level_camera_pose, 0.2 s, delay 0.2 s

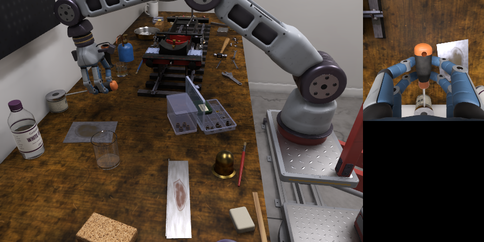R -264 448 841, 19 98 -2, -11 0 -99, 25, tips 18 -21 146, 18 20 145, -18 18 145, -18 -18 146. Camera 550, 0 57 82, 100 0 0
R434612460519598498489500401025t500500500i500500500m500500500r500500500

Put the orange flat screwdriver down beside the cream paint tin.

R433611461521598497488500401010t500539477i500449463m500451464r500550462
